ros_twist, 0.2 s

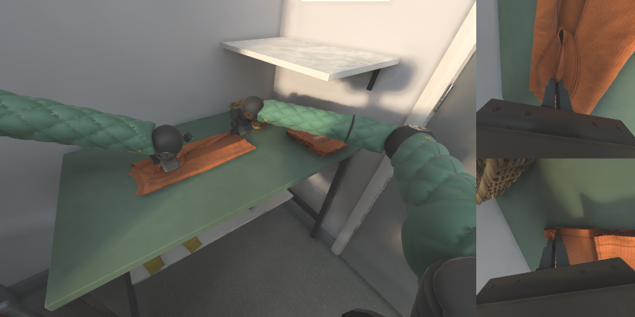R 911 -303 31, 59 16 -79, -76 -21 -61, 4. L 759 22 49, 59 17 -79, -76 -21 -61, 4. Base. Head -21 38. Camera 144 -34 511, 73 -28 -62, -35 -94 0

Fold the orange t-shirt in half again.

right_twist: {linear: {x: -0.005, y: -0.004, z: -0.015}, angular: {x: 0.02, y: -0.10, z: 0.00}}
right_gripper: {position: 0.007}
left_twist: {linear: {x: -0.016, y: -0.006, z: -0.045}, angular: {x: 0.02, y: -0.11, z: 0.00}}
left_gripper: {position: 0.006}
cmd_vel: {linear: {x: 0.000, y: 0.000}, angular: {z: 0.00}}
head: {pan: 0.00, tilt: 0.00}
